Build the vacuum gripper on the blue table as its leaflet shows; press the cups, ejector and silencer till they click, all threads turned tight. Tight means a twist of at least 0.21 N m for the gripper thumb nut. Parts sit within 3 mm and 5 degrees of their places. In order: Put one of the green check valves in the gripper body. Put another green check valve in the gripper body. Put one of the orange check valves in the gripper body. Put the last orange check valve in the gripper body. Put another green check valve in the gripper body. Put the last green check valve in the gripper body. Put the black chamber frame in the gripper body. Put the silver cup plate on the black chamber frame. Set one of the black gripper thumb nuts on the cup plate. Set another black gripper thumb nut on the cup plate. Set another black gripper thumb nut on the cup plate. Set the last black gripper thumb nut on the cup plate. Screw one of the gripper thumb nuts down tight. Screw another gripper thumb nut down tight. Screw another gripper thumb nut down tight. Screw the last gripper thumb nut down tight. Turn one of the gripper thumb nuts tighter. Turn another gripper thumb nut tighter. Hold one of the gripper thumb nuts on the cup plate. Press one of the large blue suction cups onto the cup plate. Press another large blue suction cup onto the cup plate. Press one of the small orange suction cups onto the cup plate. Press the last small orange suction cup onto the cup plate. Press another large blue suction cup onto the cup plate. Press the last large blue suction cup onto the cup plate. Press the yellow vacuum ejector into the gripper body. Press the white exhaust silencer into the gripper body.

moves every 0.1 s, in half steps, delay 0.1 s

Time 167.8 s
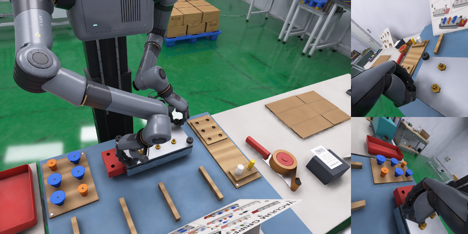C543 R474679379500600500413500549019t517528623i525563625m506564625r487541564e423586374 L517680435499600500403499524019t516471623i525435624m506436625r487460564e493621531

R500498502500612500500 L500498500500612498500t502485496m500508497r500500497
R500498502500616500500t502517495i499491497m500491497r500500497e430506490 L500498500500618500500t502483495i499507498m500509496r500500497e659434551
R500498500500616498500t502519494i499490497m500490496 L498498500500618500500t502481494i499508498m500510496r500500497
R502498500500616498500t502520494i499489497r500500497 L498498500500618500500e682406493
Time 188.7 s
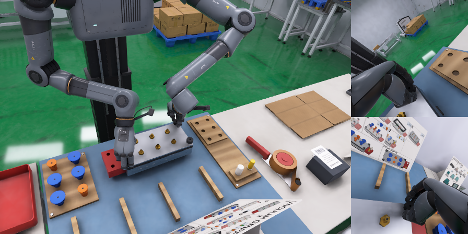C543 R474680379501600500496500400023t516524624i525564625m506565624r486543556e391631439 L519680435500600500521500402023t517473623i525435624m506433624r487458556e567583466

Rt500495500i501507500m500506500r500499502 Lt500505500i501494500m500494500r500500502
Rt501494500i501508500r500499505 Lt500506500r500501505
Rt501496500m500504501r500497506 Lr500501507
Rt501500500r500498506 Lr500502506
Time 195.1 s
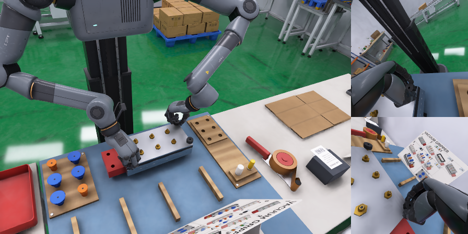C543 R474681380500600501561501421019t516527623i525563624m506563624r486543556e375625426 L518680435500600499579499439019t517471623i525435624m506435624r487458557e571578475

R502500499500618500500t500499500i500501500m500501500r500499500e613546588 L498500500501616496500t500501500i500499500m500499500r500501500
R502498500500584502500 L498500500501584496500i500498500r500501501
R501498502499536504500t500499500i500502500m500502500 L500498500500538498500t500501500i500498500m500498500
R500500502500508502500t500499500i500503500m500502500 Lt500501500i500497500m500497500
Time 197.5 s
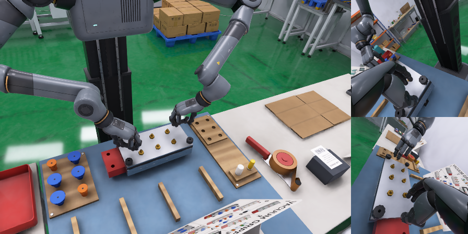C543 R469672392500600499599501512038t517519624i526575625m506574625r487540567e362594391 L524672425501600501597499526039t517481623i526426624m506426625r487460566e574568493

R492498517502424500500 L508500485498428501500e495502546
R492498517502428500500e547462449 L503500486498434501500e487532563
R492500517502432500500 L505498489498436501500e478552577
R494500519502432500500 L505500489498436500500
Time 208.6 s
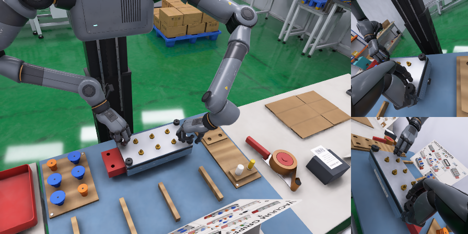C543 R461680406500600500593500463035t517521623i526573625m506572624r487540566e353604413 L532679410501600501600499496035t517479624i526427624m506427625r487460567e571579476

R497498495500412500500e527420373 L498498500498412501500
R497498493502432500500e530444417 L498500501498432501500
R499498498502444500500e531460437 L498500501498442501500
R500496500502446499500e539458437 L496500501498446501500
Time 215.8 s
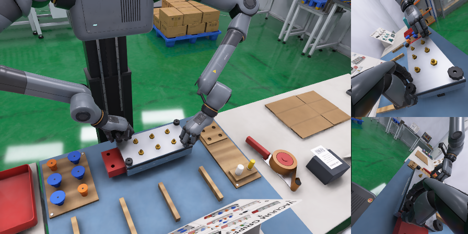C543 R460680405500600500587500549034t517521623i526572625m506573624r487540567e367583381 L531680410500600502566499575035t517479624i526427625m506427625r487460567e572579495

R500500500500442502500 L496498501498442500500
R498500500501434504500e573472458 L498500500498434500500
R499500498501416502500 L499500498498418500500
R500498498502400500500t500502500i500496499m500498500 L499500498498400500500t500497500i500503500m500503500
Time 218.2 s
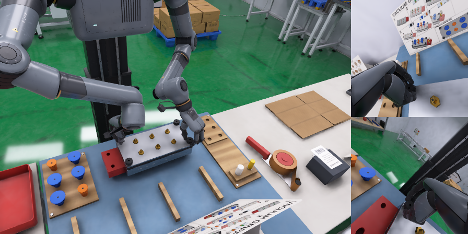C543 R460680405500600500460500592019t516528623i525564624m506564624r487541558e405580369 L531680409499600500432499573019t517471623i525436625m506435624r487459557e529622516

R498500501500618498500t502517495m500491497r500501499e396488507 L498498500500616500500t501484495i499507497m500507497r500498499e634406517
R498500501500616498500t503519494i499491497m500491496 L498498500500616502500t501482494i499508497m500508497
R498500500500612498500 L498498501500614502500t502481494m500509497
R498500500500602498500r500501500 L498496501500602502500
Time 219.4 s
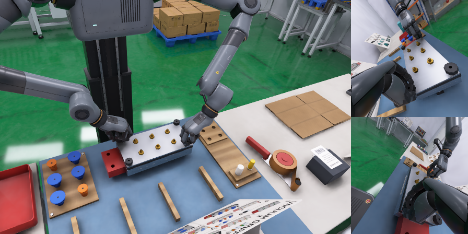C543 R460680405500600501598500519018t517529623i525564624m506564624r486543557e358592393 L531680410501600500585499552018t517471623i525436624m506435624r486457556e573574485

R503498503498568500500 L502498500502570500500
R504498501499584498500 L504498501502584500500
R504498501499598498500 L504498501502598500500
R504498499498610500500e520588679 L504498501502608500500
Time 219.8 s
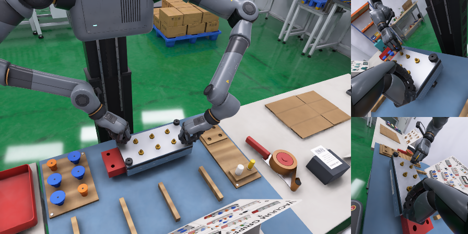C543 R460680406500600501592500462018t517529623i525563624m506564624r486543557e352608420 L532680410501600500600499494018t517470623i525436624m506435625r486457556e570580475

R504498499498618500500 L504498501502616499500
R503498497498620500500e579566664 L502498500500618498500
R503498497498618500500 L502498500500616498500
R501498496500618500500e620540612 L502498500502616499500e468496433
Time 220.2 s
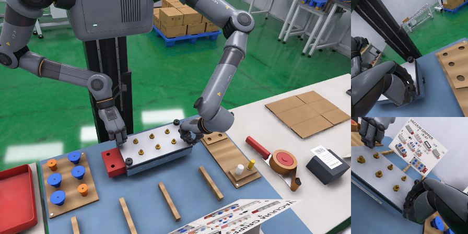C543 R461680406501600501530501405018t517528623i525563624m506564624r486543557e367622455 L532680409500600499560499420019t516471623i525436624m506435625r486457556e563584458

R501500496500618500500t501510498i500495499m500495499e619534562 L502498500500614498500t501490498i500505499m500505498
R501500496500618502500t500501500i500499500m500499500e612532505 L500498500500616498500t500499500i500501500m500501500
R500498498500598502500t500499500i500501500m500501500e592524491 L500498500501596496500t500501500i500499500m500499500
R502498500500552502500t500499500i500502500m500502500 L500498500500548498500i500497500m500498500
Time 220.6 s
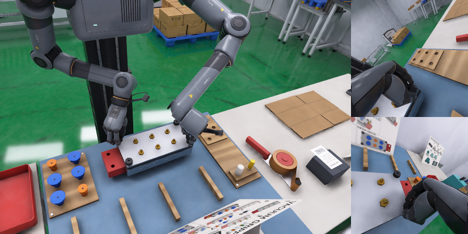C543 R461680405501600500452501412021t516526624i525564624m506564624r486543557e390628462 L532679409500600500483500401021t516473624i525436624m506434625r486457556e558582449

R500498500t501499500i500503500m500503500 L498500500500514500500t500501499i500497500m500497500
Rt501499500i500503500m500503500 Lt500501500i500496500m500497500
R500500500t501495500i501506500m500506500r500499503 Lt501506500i501494500m500494500r500501503
Rt500495500i501506500r500498506 Lt501506500r500501505
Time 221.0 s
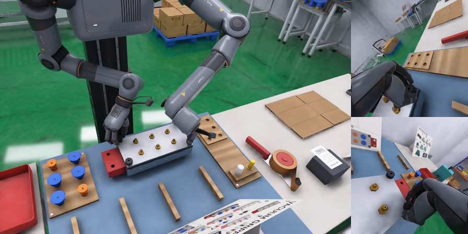C543 R461680405500600500446500416027t517524624i525568624m506568624r486543557e392629462 L532679409500600500477500403028t516475624i525431624m506430625r486457557e558581448

Rt500497500m500504500r500497507 Lm500497500r500501505
Rr500499506 Lt500501500r500501505
R502500500r500499504 Lr500501505
Rr500500503 Lr500501505
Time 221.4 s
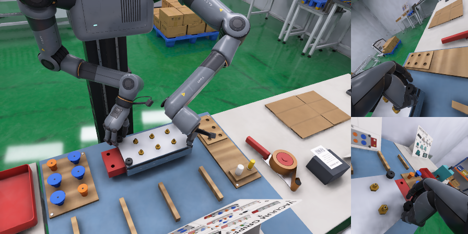C543 R461680405500600500446500416034t517521624i526572624m506572624r487540565e392629462 L532680409500600500477500403035t517479623i526428624m506427625r487459563e558581448

Li500499500
hold
R500500500500494500500 L500500500500494500500
R500500500500456500500 L500500500500456500500
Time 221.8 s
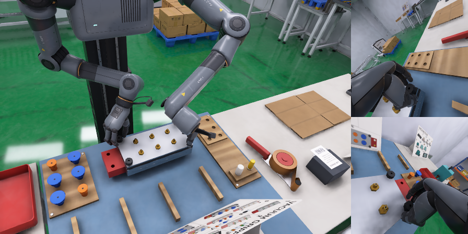C543 R461680405500600500447500415034t517521624i526572624m506572624r487540567e392629461 L532680409500600500479500402035t517479624i526427624m506427625r487459566e558582448

R500500500500412500500e397488447 L500500502500412500500
R498500501498388500500 L500500502500388500500
R498500501498382500500 L500500502500382500500e529500552
R497500503500382500500 L500500502500382502500
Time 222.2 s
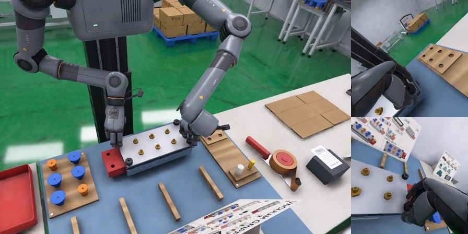C543 R461680405500600500519500402034t517521624i526572624m506572624r487540567e368624447 L532680410501600500551499414035t517479624i526427624m506427625r487459566e562583456

R500498502500382500500e404432373 L500498500500382502500
R500498502500382498500 L501500502500384502500
R500498502502382499500 L501500502498384501500e533482588
R498498501502388500500 L498500501498388501500
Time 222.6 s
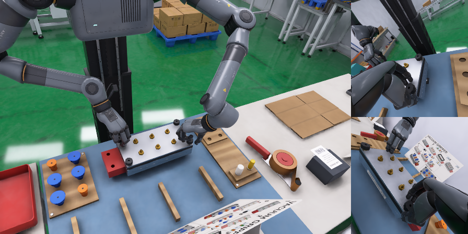C543 R461680406500600500587500451034t517521624i526572624m506572624r487540567e353608419 L532680410501600501599499483035t517479624i526427624m506427625r487459566e569581473

R496498499502394500500 L496498499498394501500
R495498495502408499500e529416375 L496500501498408501500e515474561
R497498493502428499500e533436411 L498500501498426501500
R499498498502438500500e537450429 L498500500498438501500
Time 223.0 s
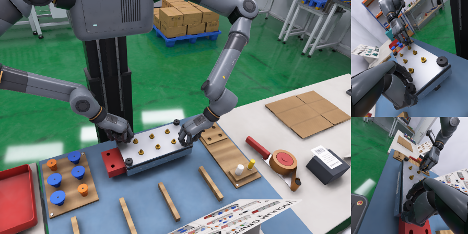C543 R460680405500600500599500517034t517521624i526572624m506572624r487540567e358592393 L532680410501600501587498550035t517479624i526427624m506427625r487459566e572576485

R498498500502440500500 L496500501498442501500e500506545
R498498501502440500500 L491500502498442501500e486544571
R499498498500440500500e577436425 L494498501498440501500e472566586
R499498498500438502500 L496498501498438501500
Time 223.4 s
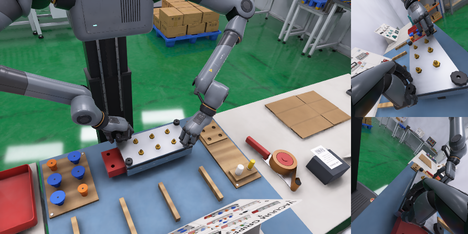C543 R460680405501600500582500557034t517521624i526572624m506572624r487540567e371580378 L531680409500600502558499582035t517479624i526427624m506427625r487459566e570583498

R499500498500436502500e581458451 L498500500498438500500
R499500498500424502500 L496500499498426500500
R500498500501410502500 L497500497499410498500
R500496500501396502500t500505500i500496500m500495500 L500500498499394498500t500495500i500504500m500506500
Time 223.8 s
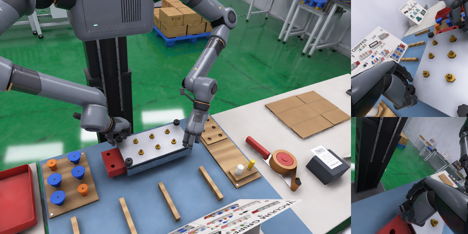C543 R460680405500600499539501592034t517521624i526572624m506572624r487540567e387575370 L530680409498600502506498600035t517479624i526427624m506427625r487459566e555603514

R500498500501388502500 L502498499499386498500
R502498499501382502500t500505500m500495500e604514493 L502498500499382498500t500495500
R504500499500380502500t500504500i500496500m500495500 L502500499499380496500t500496500i500504500m500506499
R502500499500408502500t500504500i500496500m500495500 L500500498499406496500t500496500m500506499
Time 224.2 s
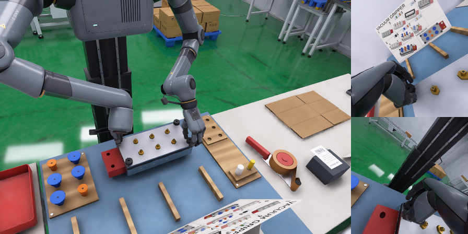C543 R460680405501600500457500590024t517526624i525568624m506567625r487540567e407578368 L531680409498600500429499570025t517474624i526431624m506434625r487459566e524624516

R502500499500454502500t500499500m500501500 L498498500500454498500t500501500i500504500
Ri500496500 Li500504501m500500499e494502490
Ri500498501
Rt500508499i500498500m500495499r500500499 Li500505500
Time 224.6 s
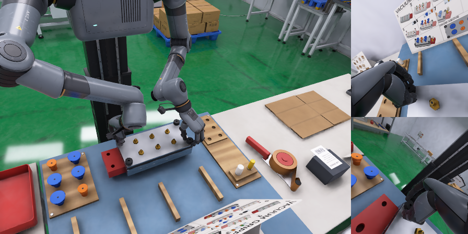C543 R460680405500600500439500580024t517526624i525565625m506568625r487540567e412578369 L531680409499600500416499554024t517475624i525435625m506434625r487459566e519627512

Rt501513497i500496498m500492498r500500497 L498498500t500494499i500502499m500504499
Rt500510498i500497499m500494499 Lt501487497i500506497m500507498r500500498
Rt501511497i500496498m500494498r500500497 Lt502480495i499509497m500510497r500500497
R498498501500508500500t501513496i500494498m500492497r500500497 L498498500500508500500t502485496i499508497m500508497
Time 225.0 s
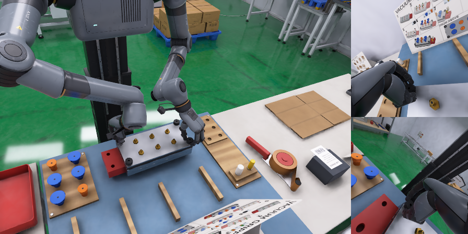C543 R461680404500600500439500580020t517528623i525565625m506566625r487540564e412578369 L531680409499600500416499554020t517472623i525436624m506435624r487459565e519627512

R498498501500548500500r500500497e464494496 L498498500500548500500t501488497i499506498m500507498r500500497
R500498502500592500500r500500497 L498500500500592500500r500500497
R500498502500612500500t501514496r500500497e403490500 L498498501498614500500t501487496i499506498e632422535
R500498502500616498500t501516496i499493499m500491497 L496498501498618500500t502485496i499507498m500508497r500500497
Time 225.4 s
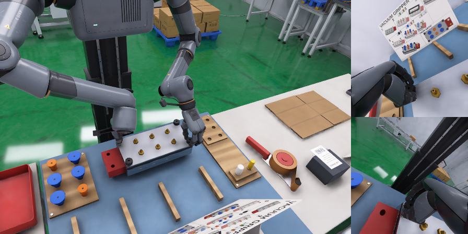C543 R460680405499600499492500600019t517528623i525564624m506565624r487540560e399577368 L530680409500600501458499591019t516472623i525437624m506435624r487459561e536617519

R500498500500610498500t502518495i499493498m500490497r500501498e409482510 L496498501500612500500t502483495i499508498m500509496
R500500500500606498500t502519494i499492498m500490496r500501498 L498498501500606502500t503482495m500510496r500499497
R500500498500592498500 L500498500500590502500r500499497
R500498500500574498500r500501499 L500498500501572502500
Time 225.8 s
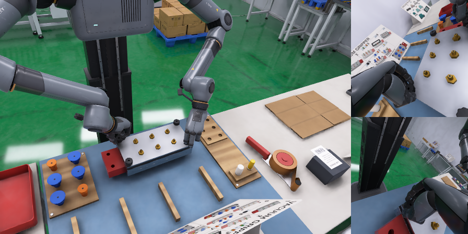C543 R460680405499600500563501578019t518529623i525564624m506565624r487541557e381574371 L531680410501600500534500594019t517472623i525437624m506436624r487458558e563594509

R502498500500564498500t501517494 L500498500501564502500
R502498500500560498500t500514496i500494498m500491497r500501499 L500498500501560502500r500499499
R502498500500562498500t500513497m500493498r500501499 L502500500502560500500
R502498500499562498500 L504500501502560499500
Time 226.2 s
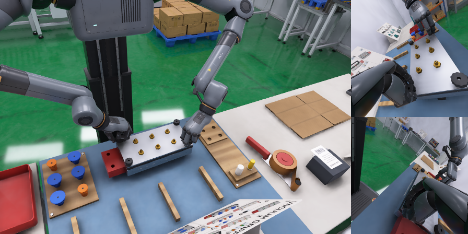C543 R460680405499600501591500541019t517528623i525564624m506565625r486542556e365584383 L531680410500600500572500570019t518472623i525437624m506436624r486458556e572578492

R502498499499562498500 L502498500502562500500e500500457
R504498499498564500500t501515495m500491496 L502498500502566500500e490530473
R506498499498576500500t501517495i499493498m500490496 L504500501502578500500t500482494i499509497
R506498499498588500500t501513496i500495499m500492497e472584639 L504500501502588500500
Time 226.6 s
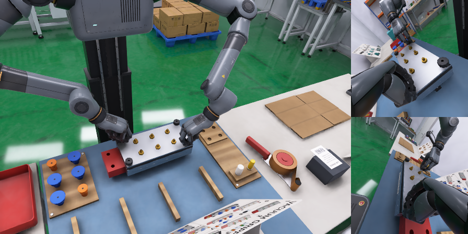C543 R460680406499600501600501492019t517528624i525563624m506565624r486543556e354600405 L531680410501600500597499526019t518471623i525436625m506435624r486457556e571581483

R503498497499598498500t501516496m500492497 L502498499502600500500
R503498497498610500500t502518494i500494498m500491496e522586671 L502498499502610499500
R503498497498616500500t502520494i499493498m500490496 L502498499500616498500
R503498497498618500500e581566654 L502498499502620499500e467508414
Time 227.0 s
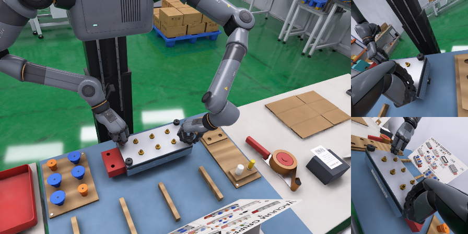C543 R461681406500600501564501423019t518528623i525564624m506564624r486543556e357617440 L532680410500600499587500450019t517471623i525437624m506435624r486457556e566585467

R501498494498618501500 L502498499503620497500
R501498494498616501500t501519494e620542604 L501500496501618496500t501483495i499508498
R501500496500616502500t500509498i500497499m500496499e621532561 L499500498501616496500t500492498i500504499m500505498
R501500496500616500500t499500500i500501500m500501500e614530512 L499498498501616496500t501500500i500499500m500500501
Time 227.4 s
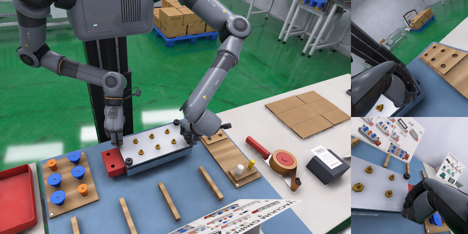C543 R461681406501600501482501402019t518528624i525564624m506564624r486543556e381626462 L532680410500600499517499401019t516472623i525437624m506435624r486457556e559585453

R501498496500586500500t500499500m500502500e583520495 L499500498502586499500t500501500m500499500
R500498498500538502500t500499500i500502500m500502500 L497500497502540499500t500501500i500498500m500498500
Rt501500499i500503500m500503500 Lt500501500i500498500m500497500
Rt500499499i500504500m500504500 Lt500503500i500497500m500497500
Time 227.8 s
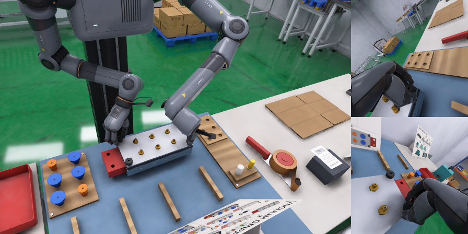C543 R460680405500600500445500416025t518524624i525565624m506566624r486543556e392629462 L532680409500600500477500403024t517474623i525434625m506433625r486457556e558584450

Rt500496499i501506500m500506500r500498504 Lt500506500i501493500m500494500r500501504
R502500500t499495500i501505500m500505500r500497506 L500500500r500502506
Rt499497500i500504500r500498507 Lt500503500m500497500r500502508
R504500501r500499506 L502500500r500501506
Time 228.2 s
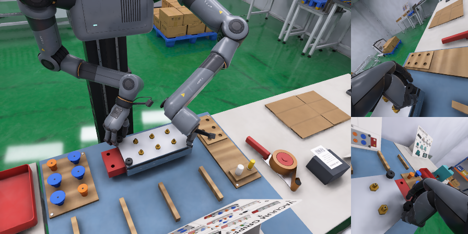C543 R461680405500600500446500416035t517520623i526571624m506572624r487540562e392629462 L532680409500600500478500403035t517479623i526428625m506427625r487459562e558584450

Rt500501500r500500505 Lr500500504
hold
Lr500500501
hold
R500500500500490500500 L500498502498490500500r500500501
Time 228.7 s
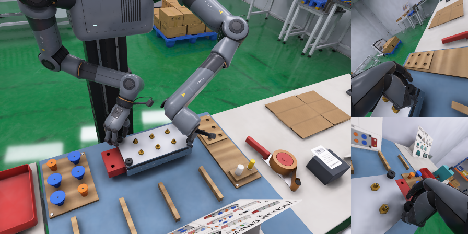C543 R461680405500600500446500416034t517521623i526572624m506572624r487540566e392629462 L532680409500600500478500403035t517479623i526427625m506427625r487459566e558584450

R500500502500448500500 L501498502498448500500
R500500502500406500500e390484444 L501500502500404502500e515506526
R498500501500386500500 L500500502500386502500
R498498501500382498500 L498498500500384502500
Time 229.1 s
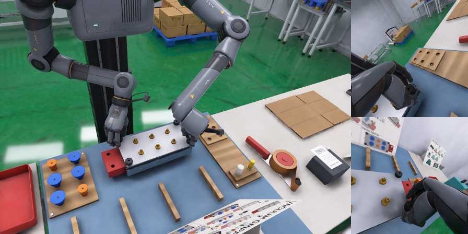C543 R461680405499600500490500400034t517521623i526572624m506572624r487540566e374626451 L532680410501600499525499403035t517479623i526427625m506427625r487459567e561585455

R498498501500382498500e389444386 L500500500500382502500e532500565
R500498502500382498500 L501500502500382502500
R500498502500382500500e433418355 L501500502500382502500
R500498502500384500500 L500500500500384502500
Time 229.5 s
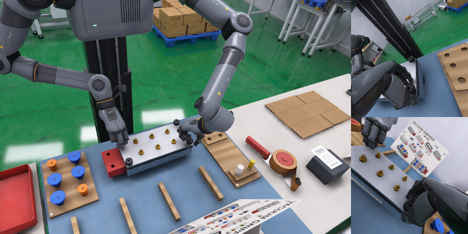C543 R461681406499600500570500429034t517521623i526572624m506572624r487540566e355612425 L532680410501600500590499456035t517479623i526427625m506427625r487459567e567585471

R498498501500388498500 L498500500498388501500e526476584
R496498499502396499500 L496500501498396501500
R495498497502410500500e534418381 L498498501498410501500
R497498495502424500500e539438411 L498500500498424501500
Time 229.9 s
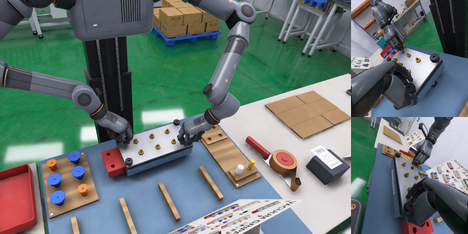C543 R461680406500600499600500501034t517521623i526572624m506572624r487540566e357594396 L532680410501600502594498534035t517479623i526427625m506427625r487459567e572580486

R500498500502430500500e549444421 L498500500498430501500e503496548
R500498500502432500500 L494500501498434501500e489528567
R499498498502432500500e584426411 L492498500498434501500e470560585
R497500495501432502500 L494500501498432501500e454578590
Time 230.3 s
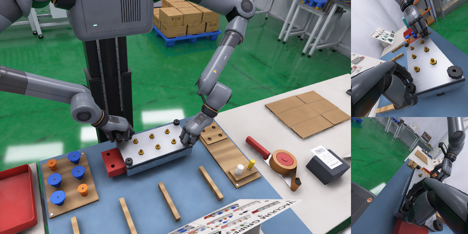C543 R460680405500600499586500550034t517521623i526572624m506572624r487540566e370581379 L531680410500600502565498576035t517479623i526427625m506427625r487459567e569585499

R499500498501430502500e591450443 L498500500496428499500
R499498498500418502500 L499500498496418499500
R500498502501404502500 L499498498498406500500m500501500
R500496500501394502500t500504500i500496500m500495500 L500498498499394498500t500495500i500505500m500506500
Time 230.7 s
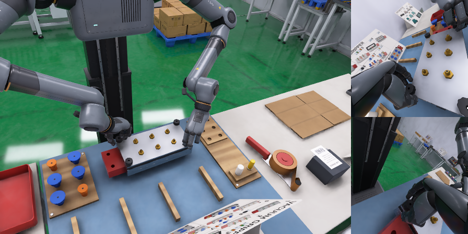C543 R460680405500600499546501589034t517521623i526572624m506572624r487540566e388575369 L530680409498600501514499599035t517479623i526427625m506427625r487459567e552606516

R500498500501386502500 L502500499499386496500e342612525
R502498499501382502500t500504500m500495500 L502500500500380498500m500506500
R504500499500382502500t500504500i500496500m500495500e607506500 L502500499500382498500t500496500i500505500m500506500e355574460
R502500499500412502500i500496500m500495500 L500500498499412498500t500496500i500505500m500506500
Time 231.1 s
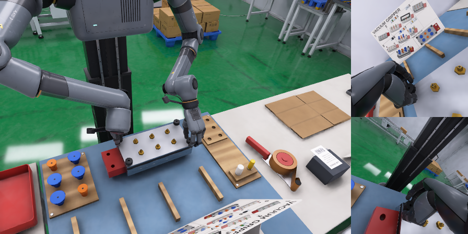C543 R460680405501600500465500594026t517525623i525569624m506567625r487540566e408578368 L531680409498600500435498576025t517475623i525432625m506433625r487459567e520626516

R502500499500458502500t500503500m500495500 L498498500499458496500m500506499
Rt499498500i500496500m500500499 Lt500501500m500501499
Rt500503500i500499500m500497499 Lt501492498i500503499m500505498r500500499
Rt500510498i500496499m500494498r500500498 Lt502485496i499507498m500509496r500500497
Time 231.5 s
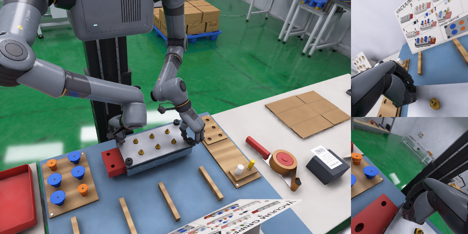C543 R461680405500600500439500579023t517526624i525565625m506565625r487540566e413578369 L531680409500600500416500554023t516474624i525435625m506435625r487459567e514628513

R500500500500530500500t501518495i499493498m500490497r500500497 L500500500500530500500t502480494i499510497m500512495
R500500500500578500500t501518494i499491497m500490496e435496495 L498500500500578500500r500500497e585464540
R500498502500608500500t502518494i499490497m500488495r500500497 L498498500500608500500i499510497r500500497
R500498502500616500500r500500497e401488504 L498498500500616500500r500500497e649416520
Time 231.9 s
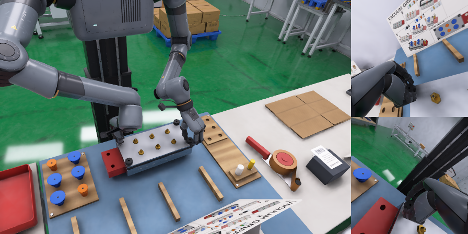C543 R460680405500600500472500596019t517529623i525564624m506565625r487540564e401577368 L531680409500600500441500581019t517472623i525435625m506437625r487459563e529621519

R500498502500614498500t502518495 L496498499500614500500r500500497
R500500500500608498500r500500497 L496498501500608502500r500500497
R500500500500598498500 L496498501501600502500
R500498500500584498500 L498498501501584502500r500499497
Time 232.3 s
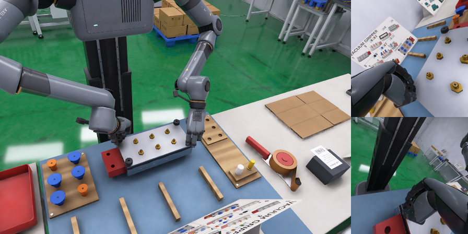C543 R460680405499600500552501586019t517528623i525564624m506564624r487540560e383575371 L531680410501600500520500598019t516472623i525436624m506437625r487459560e560598512

R502498500501574496500m500489496r500501498 L500498502501572502500
R502498500501568496500 L501498502501568502500
R502498500500570498500t501513496i500494498m500492497r500501498 L503498503502568500500t502481494r500499499
R504498501499570498500t501513497i500495499r500501498 L503498503500570500500e512474437
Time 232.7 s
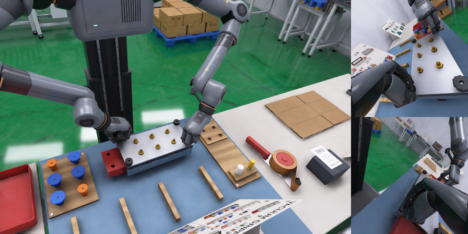C543 R460680405499600501589500546019t517528623i525564624m506564625r487541558e365585383 L531680410500600501568499573019t517472623i525436624m506437625r487458557e571581494

R504498501499570498500t501515496i500494499m500491497r500501499 L503498503500572500500
R505498503498576500500t501517495i499493498m500490496r500501499e446578617 L503498503502578500500
R506498501498586500500t502520494i499492498m500489496r500501500 L503498503502586500500
R504498499498596500500 L504498501502594500500
